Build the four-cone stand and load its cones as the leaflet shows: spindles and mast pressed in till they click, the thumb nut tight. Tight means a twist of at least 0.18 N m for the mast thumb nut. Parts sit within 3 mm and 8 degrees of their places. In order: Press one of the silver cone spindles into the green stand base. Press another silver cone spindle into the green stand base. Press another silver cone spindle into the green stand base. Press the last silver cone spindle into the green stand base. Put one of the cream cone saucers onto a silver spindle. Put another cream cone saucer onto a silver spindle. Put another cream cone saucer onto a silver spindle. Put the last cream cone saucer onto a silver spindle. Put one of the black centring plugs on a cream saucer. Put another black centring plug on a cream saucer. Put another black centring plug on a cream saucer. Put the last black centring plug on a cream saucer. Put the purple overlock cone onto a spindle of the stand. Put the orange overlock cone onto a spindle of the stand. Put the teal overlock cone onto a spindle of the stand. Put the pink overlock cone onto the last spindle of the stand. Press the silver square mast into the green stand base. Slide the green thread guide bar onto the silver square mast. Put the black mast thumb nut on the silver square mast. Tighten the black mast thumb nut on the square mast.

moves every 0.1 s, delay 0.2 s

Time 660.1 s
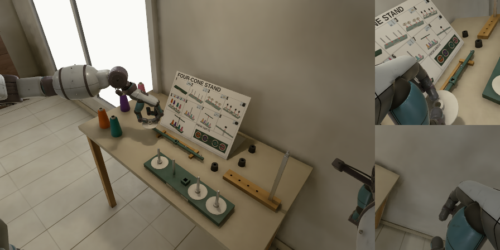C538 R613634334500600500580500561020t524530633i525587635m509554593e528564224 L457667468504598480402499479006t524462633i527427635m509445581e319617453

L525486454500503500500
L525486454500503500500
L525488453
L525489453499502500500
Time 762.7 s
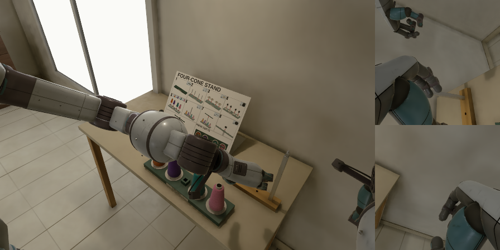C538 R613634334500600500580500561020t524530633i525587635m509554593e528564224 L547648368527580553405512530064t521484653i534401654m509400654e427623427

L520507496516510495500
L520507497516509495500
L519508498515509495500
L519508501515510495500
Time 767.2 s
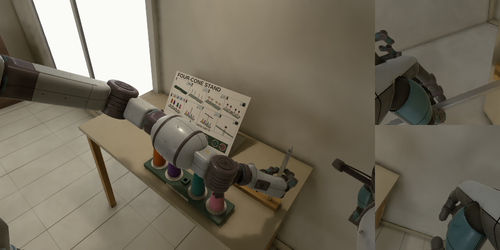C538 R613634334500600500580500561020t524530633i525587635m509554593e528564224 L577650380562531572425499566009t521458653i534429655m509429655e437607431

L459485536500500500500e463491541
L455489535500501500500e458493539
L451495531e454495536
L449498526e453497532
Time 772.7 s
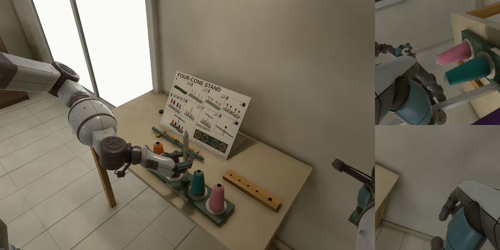C538 R613634334500600500580500561020t524530633i525587635m509554593e528564224 L497653398567530568428501570013t522460653i534427655m508427655e370610465

L481494480t500509500i500490500m501490500
L477492478t500511500i500488500m501489500
L472493488t500509500i500490500m500491500
L470494503t500504500e474493506
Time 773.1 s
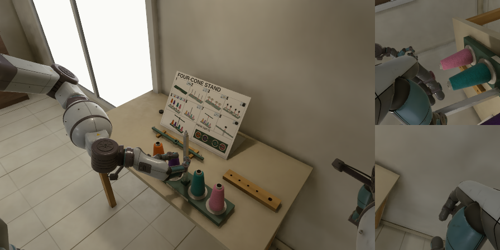C538 R613634334500600500580500561020t524530633i525587635m509554593e528564224 L491651392567530568429501570029t521467653i534419654m509418655e369612464

L467494522e460480513
L466494537m500499500e449469517
L470496544e447464516
L478497543499499500500e454465512
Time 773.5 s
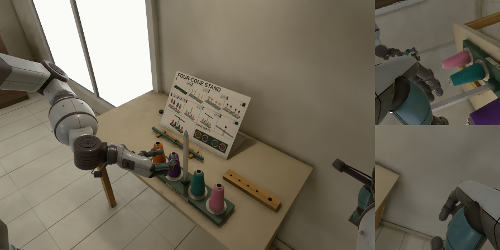C538 R613634334500600500580500561020t524530633i525587635m509554593e528564224 L478648396567530568428501570042t521473653i534411654m509411655e358610466

L487497534497498500500e468475506
L494498524495495500500e482486503
L498499520491492500500e491494501
L500498521487489499500e494496501
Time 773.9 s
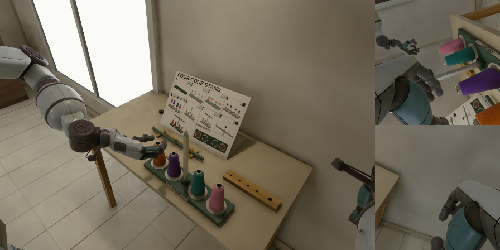C538 R613634334500600500580500561020t524530633i525587635m509554593e528564224 L469646412566532568427503568042t521473653i534411654m509411655e339596471

L499499522485488499500
L500498524486488499500
L502498524486488500500
L503500523485488500500
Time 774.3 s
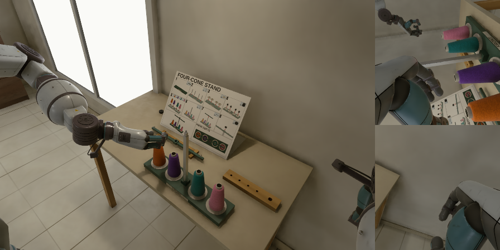C538 R613634334500600500580500561020t524530633i525587635m509554593e528564224 L469646421555545571418515554042t521473653i534411654m509411655e336594471

L505500523485487499500
L506500523485487499500
L506501522485488499500
L506502523486488499500e504495503
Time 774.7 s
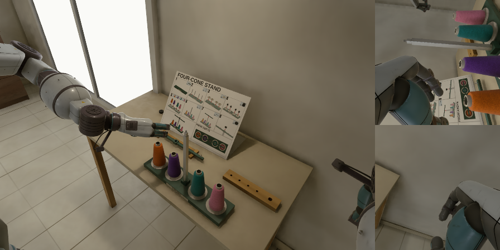C538 R613634334500600500580500561020t524530633i525587635m509554593e528564224 L470647431542560568409525534042t521473653i534411654m509411655e335592472

L508503523486488500500
L509504522485488500500
L510506521485488499500
L510507521485488499500
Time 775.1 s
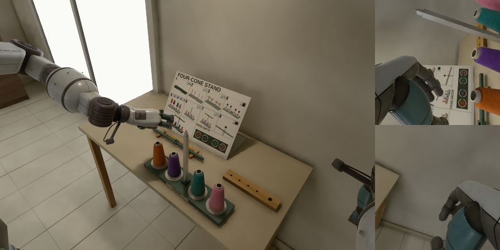C538 R613634334500600500580500561020t524530633i525587635m509554593e528564224 L473649440531574560405530512042t521473653i534411654m509411655e336591473

L510508521485488499500
L510508521486488499500
L510511519486488500500e510501501
L510512517486488500500e511502501
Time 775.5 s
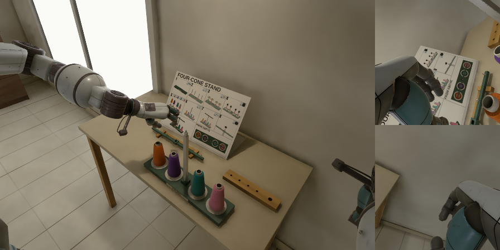C538 R613634334500600500580500561020t524530633i525587635m509554593e528564224 L476652448522586547406531488042t521473653i534411654m509411655e339591473

L510514516485488499500e510504500
L509516515485488499500
L509516515485488499500
L508518513486488499500
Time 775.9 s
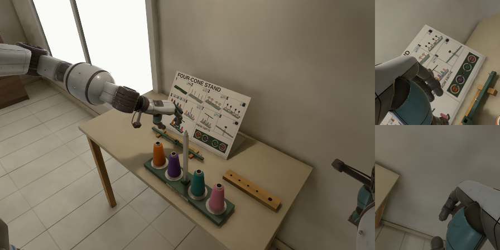C538 R613634334500600500580500561020t524530633i525587635m509554593e528564224 L480659455515594531410526465042t521473653i534411654m509411655e343592473

L507520511486488499500
L506521510485488499500
L505521508485488499500
L504522507486488500500e507507497
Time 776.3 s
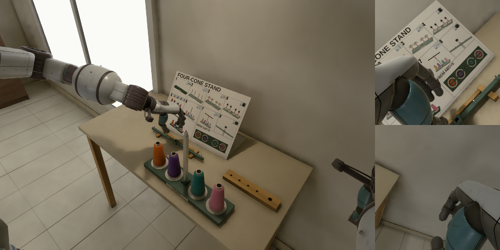C538 R613634334500600500580500561020t524530633i525587635m509554593e528564224 L484667459511599512418516445042t521473653i534411654m509411655e346596472

L503521506487488500500e506507497
L502520505488489499500e504507497
L500520502491493499500
L500517502496497499500
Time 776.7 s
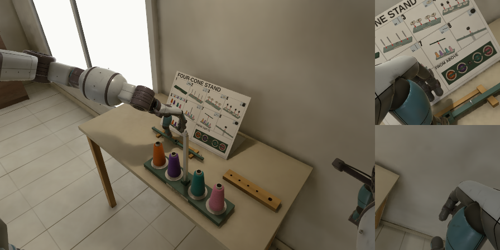C538 R613634334500600500580500561020t524530633i525587635m509554593e528564224 L485676461511599494429503429042t521473653i534411654m509411655e349599471

L500510501499499500500
hold
hold
L500507500t500498500i500501500m500502500
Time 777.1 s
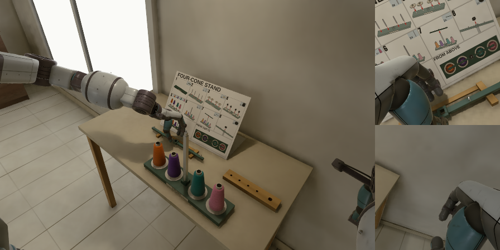C538 R613634334500600500580500561020t524530633i525587635m509554593e528564224 L485682461512599488433499426042t521473653i534411654m509411655e350602470

L500515500t500496500i500504500m500505500
L500519500t500496500
L501516500t500499500i500499501m500501500
L501509500t500495499i499501500m500502499
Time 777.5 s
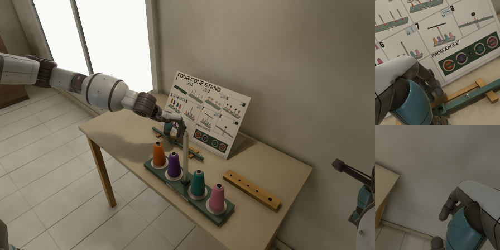C538 R613634334500600500580500561020t524530633i525587635m509554593e528564224 L485686461512599488433499426037t521471653i534413654m509414655e350604469

L500504500t500499500m501500500
Lt500498500m500502500
Lt500495499i500504499m500503499
Lt500499500i501500500m500501500
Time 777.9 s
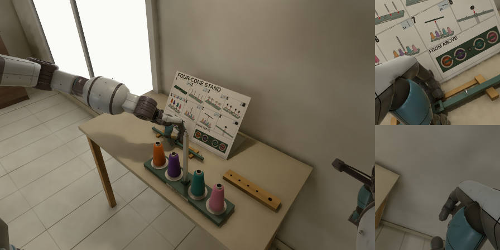C538 R613634334500600500580500561020t524530633i525587635m509554593e528564224 L486689461512599488433499426032t522468653i533414654m509415654e351606468

L499501500t500498500i500503500m500504500
Lt500498501i500502501
L499501500i500503500m500504500
Lt500497500i500504500m500504500
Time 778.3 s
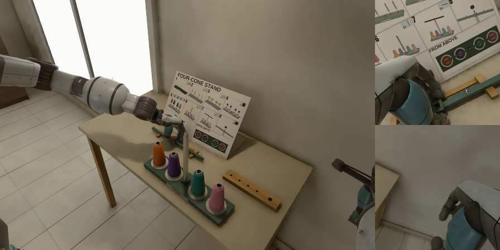C538 R613634334500600500580500561020t524530633i525587635m509554593e528564224 L485689461512599488433499426027t522465653i534417654m509419654e351606468

Lt500495500i500505500m500504500
Lm500500501
Lt500501500i500504500m500499500
Lt500496499i500501500m500503499
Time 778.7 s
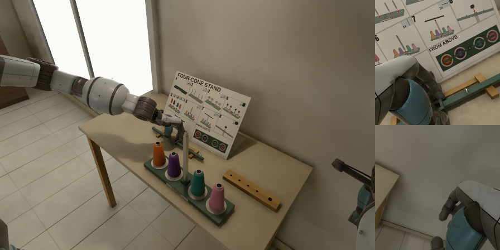C538 R613634334500600500580500561020t524530633i525587635m509554593e528564224 L485689461512599488433499426019t522462654i534422655m509423655e350606468

Lt500489497i499504499m500506498
Lt501483495i499506498m499508497
Lt501483495i499507498
L500498500t501483495i499508497m499509497
L500490500
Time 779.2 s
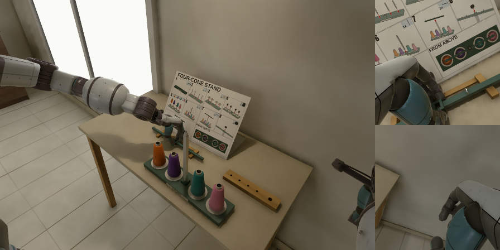C538 R613634334500600500580500561020t524530633i525587635m509554593e528564224 L485689461512599488433499426017t522460653i533423655m509423654e350606468

L500479500
L501465498e498484508
L501454495e498480510
L502446491e500480510
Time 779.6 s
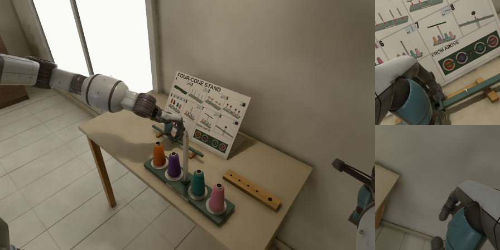C538 R613634334500600500580500561020t524530633i525587635m509554593e528564224 L485684461512599488433499426017t521460653i533423654m509424655e350604469

L503445487e502482509
L504445481e506484508
L505446477e510485507
L506449472e515488506
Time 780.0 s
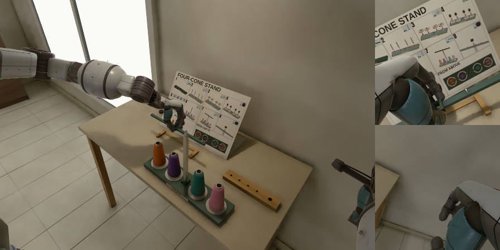C538 R613634334500600500580500561020t524530633i525587635m509554593e528564224 L486662457512599489433500426017t521460653i533423654m509424655e349597472

L508451468e520491505
L508454464500501501500e524493504
L509455462e528494503
L509458460e533495501
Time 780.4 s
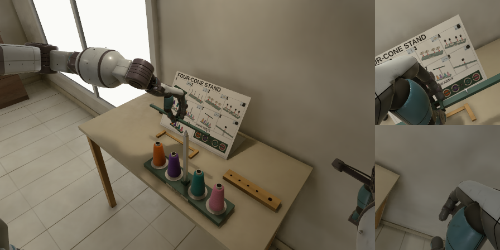C538 R613634334500600500580500561020t524530633i525587635m509554593e528564224 L488641445512599489433500426017t521460653i533423654m509424655e355592475

L510460458e538496500
L510462455500501501500e542497499
L511464453e547497497
L511468452e550497493
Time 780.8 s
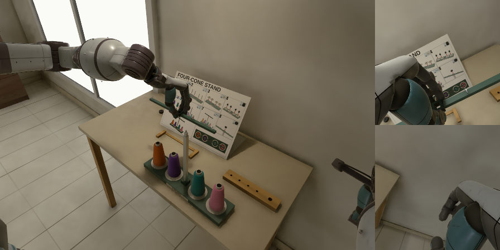C538 R613634334500600500580500561020t524530633i525587635m509554593e528564224 L492624428512599489432500426017t521460653i533423654m509424655e367590475

L511473451499501501500e551498490
L510485455e545502488
L508500463e536507488
L506511477e520509491
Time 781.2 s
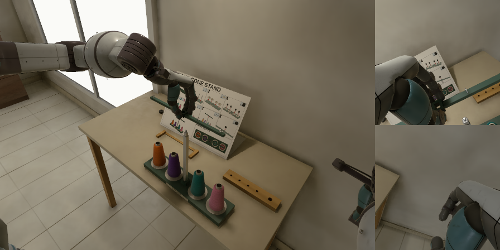C538 R613634333500600500580500561020t524530633i525587635m509554593e528564224 L496611407511599488431499427017t521460653i533423654m509424655e391589471

L503517489
L500512497
L499504499
hold
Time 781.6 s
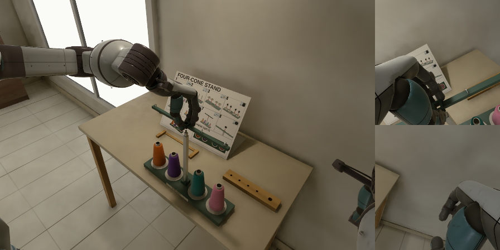C538 R613634334500600500580500561020t524530633i525587635m509554593e528564224 L498616400511599488431499427017t521460653i533423654m509424655e397592468

hold
L501501499501499500500
L501502500502498500500
L501503500502498501500
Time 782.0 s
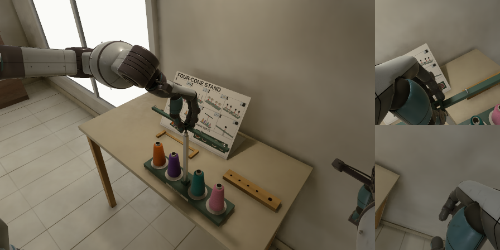C538 R613634334500600500580500561020t524530633i525587635m509554593e528564224 L497616400511599488431499427017t521460653i533423654m509424655e396593468

L501502499502498501500
L500501499
hold
hold
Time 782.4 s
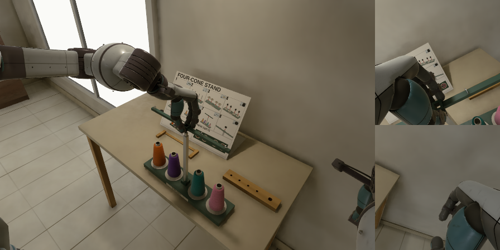C538 R613634334500600500580500561020t524530633i525587635m509554593e528564224 L498618400510599491434500425017t521460653i533423654m509424655e399593467

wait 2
L499500501501500500500t503483495i499507498m500509496
L499502501
L500504500
L500505500
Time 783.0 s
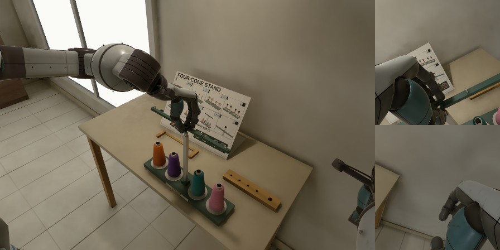C538 R613634334500600500580500561020t524530633i525587635m509554593e528564224 L497618400510599492434501425017t522460653i533423654m509424655e399593467

L500505500
L500505500
L500505500
L500505500
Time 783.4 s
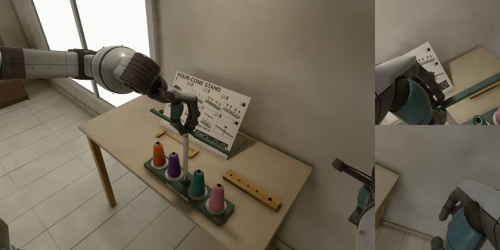C538 R613634334500600500580500561020t524530633i525587635m509554593e528564224 L497620400510599492434501425017t522460653i534423654m509424654e398594467

L500505500
L500505500
L500506500
L500506500
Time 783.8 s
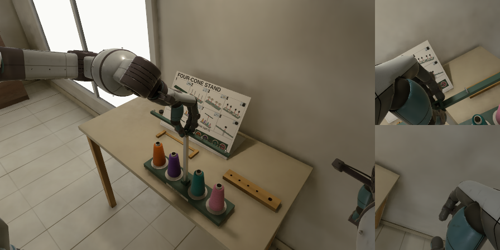C538 R613634334500600500580500561020t524530633i525587635m509554593e528564224 L498622400510599492434501425017t522460653i533423654m509424654e398595466

L500506500
L500505500
L500505500
L500503500e498498501
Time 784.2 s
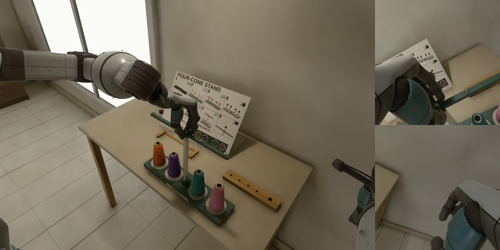C538 R613634334500600500580500561020t524530633i525587635m509554593e528564224 L497625400510599492434501425017t522460653i533423654m509424654e397597466

hold
hold
hold
Lt501488497i499506499m500506498
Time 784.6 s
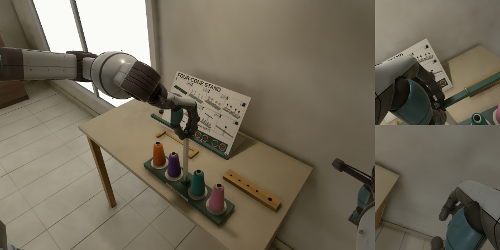C538 R613634334500600500580500561020t524530633i525587635m509554593e528564224 L497625400511599492434501425016t522460653i534423654m509424654e396596466

L500502500t500496499i500502499m500502499
Lt500501500i500499500m500499500
hold
Lt500501500i500499500
L500500500i500499500m500499500
L500495500t500503500i500497500m500497500
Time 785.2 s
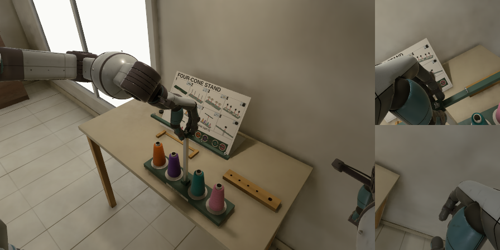C538 R613634334500600500580500561020t524530633i525587635m509554593e528564224 L497625400511599492434501425020t522462653i534422654m509422655e396596466

L500488500t500507500i500494500m500492500
L500481500t500510500i500491500m500490500
L500477500i500492500m500492500
L500479500i500496500
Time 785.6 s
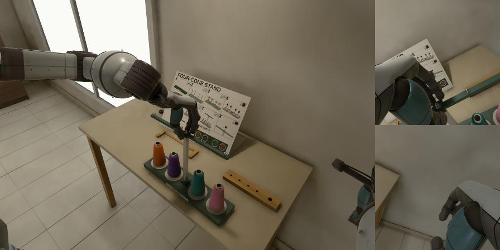C538 R613634334500600500580500561020t524530633i525587635m509554593e528564224 L497623400510599492434501425027t522466653i534418654m509419655e397595466

L500484499e506490503
L500493499
L500497500
hold
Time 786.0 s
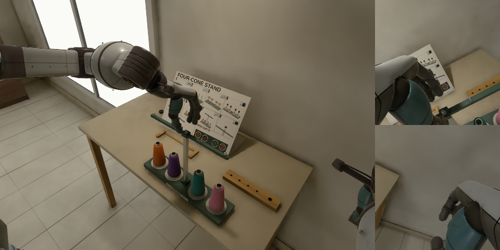C538 R613634334500600500580500561020t524530633i525587635m509554593e528564224 L497615400511599492434501425042t522473653i534411654m509411655e399592467

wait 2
Lt499505501i499494502m499505497
Lt499517502i496480503m498521484
Lt500526501i494473501m498532463
Lt500533498i492473498m500527453
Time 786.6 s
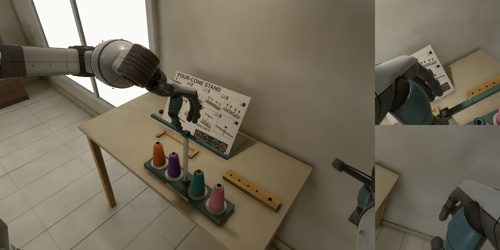C538 R613634334500600500580500561020t524530633i525587635m509554593e528564224 L497614400510599492434501425045t521476654i533407656m509415652e400591467

Lt501525497i493479496m501512464
Li494488496m501502478
Lt500505499i497495498m501500490
Lm500500494
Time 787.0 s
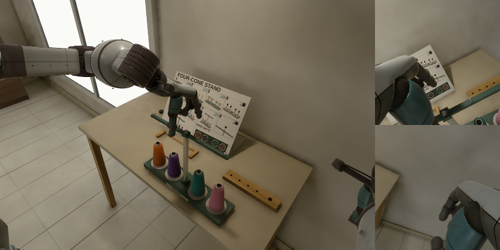C538 R613634334500600500580500561020t524530633i525587635m509554593e528564224 L497614400510599492434501425078t521509653i525375655m508446604e400591467

hold
L499499501t500498501i500502501m500500499
L494494503t500495501i500505501
L487488508t500492501i499508502
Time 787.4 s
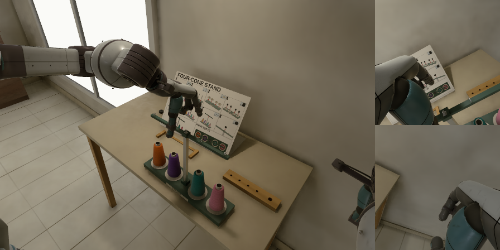C538 R613634334500600500580500561020t524530633i525587635m509554593e528564224 L497614400510599492434501425085t521514652i522370653m508446593e400591467

L477488521t500490501i499508501
L469491533t500489500i499506499e452489518
L466495542t500492500i500505498e439487520
L467496547e435485517
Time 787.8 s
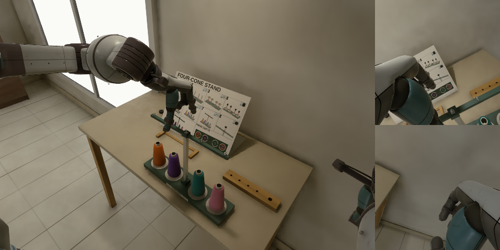C538 R613634333500600500580500561020t524530633i525587635m509554593e528564224 L492611404511599493434502425072t521506653i521383656m509446593e394589470

L470500549t500498498i500504499e433485513
L474501550t500495500i500507500e434484509
L476501552t500491500i500509500e437483504
L477502553500501500500t500489500i500510500e440482501
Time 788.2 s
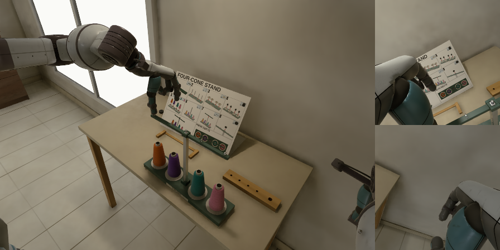C538 R613634334500600500580500561020t524530633i525587635m509554593e528564224 L479609423511599492433501425060t521498653i521389654m509446593e368583477

L478503553500503500500t500489500i500510500e443481498
L480505554501505500500t500489500i501511500e447481496
L482504554501507500500t500490500i500505500e452481494
L484506554501508501500t500491500i500505500e459483493
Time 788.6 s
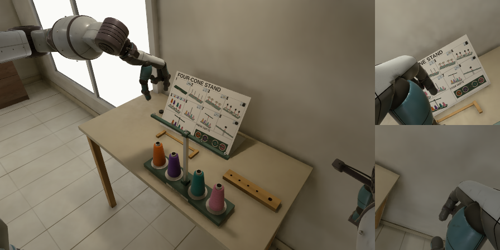C538 R613634334500600500580500561020t524530633i525587635m509554593e528564224 L470610445510599492432501427042t521486653i521402655m509446593e342576479

L486507555502509501500t500501500e465484493
L487509555502509501500t500497499i501509499m500500498e471485494
L488511555501509500500t500499500i500502500m499500500
L490512555501509500500t500499500m500500501
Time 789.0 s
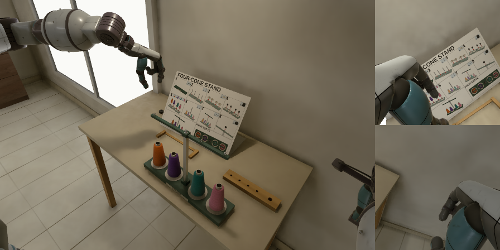C538 R613634334500600500580500561020t524530633i525587635m509554593e528564224 L463612468507599493424501435028t521476653i522409655m509446593e325568476

L491515554502509501500t501493499i501505499m500500499
L493518553502509501500t500499500i500499500m500500501
L496522552502509500500t500499500i500501500m500500501
L498526550502509500500i499496501m500500501
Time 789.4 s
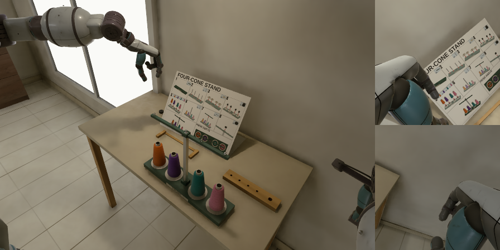C538 R613634334500600500580500561020t524530633i525587635m509554593e528564224 L459618491505600494416501446025t522474653i522413654m508446592e319565475

L500532547502509501500
L502536543502509501500
L504542537502509501500
L505547530502509501500e523518503
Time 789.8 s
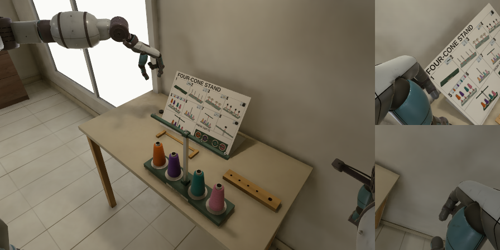C538 R613634334500600500580500561020t524530633i525587635m509554593e528564224 L458628512503600495409501458024t522473653i522411655m508446593e322569475

L506551523502509501500e523519502
L507553518502509501500e524522500
L506556512502509501500e523525498
L505556507502509501500e522526496
